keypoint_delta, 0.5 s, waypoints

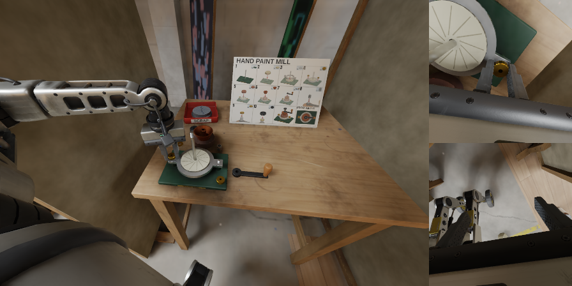R 441 258 -36, 0 100 0, 91 0 -42, 110. L -142 349 323, 0 100 0, -98 0 -19, 23. Base. Head 25 42. Camera 412, 0 67 74, 100 0 0

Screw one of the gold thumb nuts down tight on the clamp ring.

R500500500 L500500500522500531479500469 B500500500 E500500
